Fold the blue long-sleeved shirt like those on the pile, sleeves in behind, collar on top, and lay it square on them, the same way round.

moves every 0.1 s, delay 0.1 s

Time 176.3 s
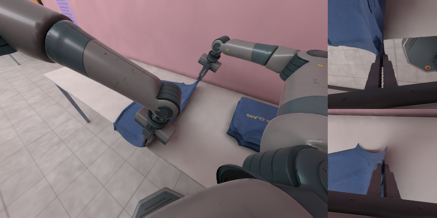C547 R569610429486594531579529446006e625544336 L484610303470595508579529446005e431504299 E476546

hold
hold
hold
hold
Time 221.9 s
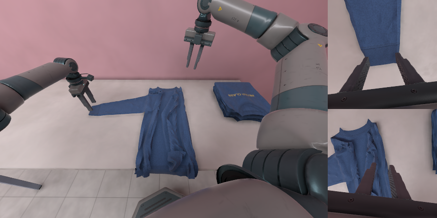C547 R542573399494600507592508463031e611529344 L386629375500600499519499402065e379556290 E476546

L500517497
L499517498
L499517498
L500514499
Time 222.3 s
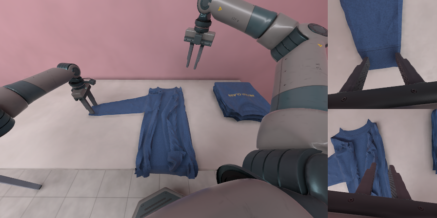C547 R542573399494600507592508463031e611529344 L386635375500600499519499402065e379559290 E476546

L500510499
hold
L500502498
hold
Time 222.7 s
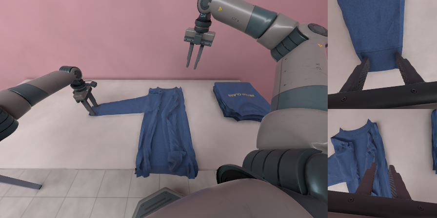C547 R542573399494600507592508463031e610529344 L386637375500600500519500402065e380561290 E476546

hold
L500501498500501500490
L500501498500500500490
L500501498500500500490
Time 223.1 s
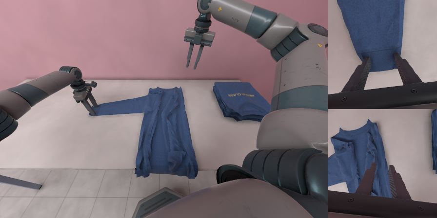C547 R542573399494600507592508463031e610529344 L386637375500600500518500402055e379561290 E476546

L500501498500500500490
L500501498500500500490
L500501498500500500490
L499501498500500499490
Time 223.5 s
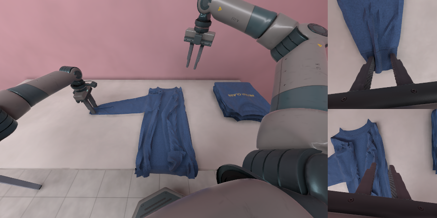C547 R542573399494600507592508463031e610529344 L386637375500600500519500402036e379561290 E476546

L499501498500500499490
L499501498500500500490
L499501498500500500490
L500501498500500500490
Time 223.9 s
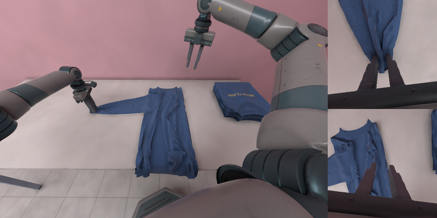C547 R542573399494600507592508463031e610529344 L386637375500600500518500402016e379561290 E476546

L500501498500500500492
L500501498500500500494
hold
hold
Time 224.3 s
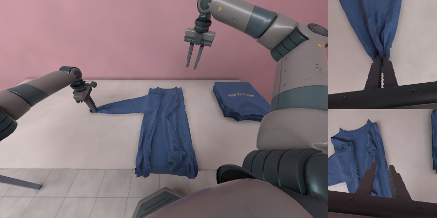C547 R542573399494600507592508463031e610529344 L386637375500600500518500402006e379561290 E476546

hold
R501499499499504500500 L504493498
R502500500499508500500 L510484497499499500490
R504501501498513500500e497502502 L518470496500498500500e502482503
R505501502497517500500e495500503 L525461494500497500500
R506501502497517500500 L528455493500497500500
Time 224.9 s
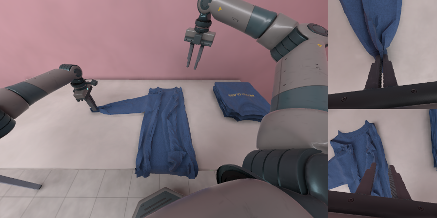C547 R543573399494600506588508453031e610529344 L390631374500600500520500402005e379556289 E476546

R505501503497516500500 L529455493500497500500
R504502503498512500500 L529455494499496499500
R503503503498510499500 L530454494499496499500
R503503503499508499500 L529454494499495499500
